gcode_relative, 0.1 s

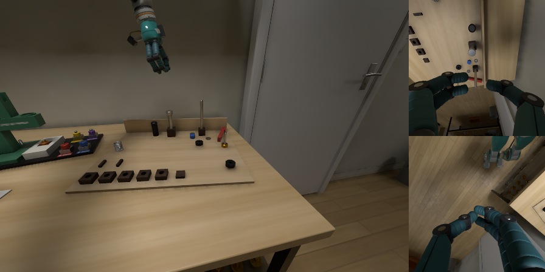R 332 -272 336, 0 1 -100, 0 100 1, 0, tips 0 -7 145, 12 3 146, -12 3 146. L 533 499 257, 16 -18 -97, 84 55 4, 28, tips 0 24 130, 12 -21 131, -12 -21 131. Base. Head 37 26. Camera 181 55 267, 72 54 -44, 60 -80 0

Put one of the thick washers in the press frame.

T2 G91 G1 X2.8 Y-22.6 Z-2.4 A1.4 B0.4 C-2.2 S25.2
T2 M100 (index) 0.0 1.0 -0.5
